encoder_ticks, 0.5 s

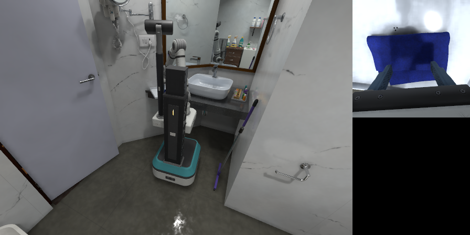R joints -41 11 127 0 43 -12, 357 254 781, -1 -1 -100, 79 -61 0, 80. Torso joints 299. Base. Camera -1083 -277 1434, 80 23 -56, 30 -95 3
1587,2177,3488,2047,2533,1912,80,299,0,0,2048

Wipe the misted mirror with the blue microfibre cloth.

1586,2190,3496,2047,2511,1913,80,299,0,0,2048
